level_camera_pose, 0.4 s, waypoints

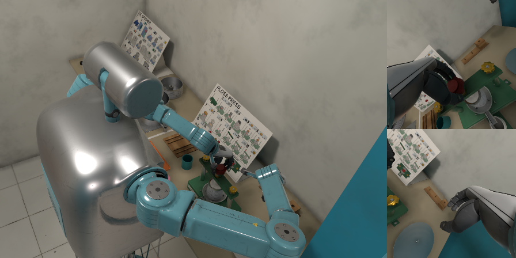R 372 976 735, 0 100 -1, 72 0 69, 43, tips 15 18 124, 24 76 126, 6 76 126. L 212 1036 896, 1 100 0, -84 1 -54, 46, tips 15 -14 124, 24 -74 125, 5 -75 125. Base. Camera 1264, 7 68 73, 100 -10 0
R593744434500600499572500569043t500500500i500500500m500500500 L553759474501600500416501446046t500500500i500500500m500500500 B500500500

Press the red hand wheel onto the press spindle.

R593744434500600499572500569044i501500500m500501500 L553761474501600500416501446031t503469493i498515497m500515495
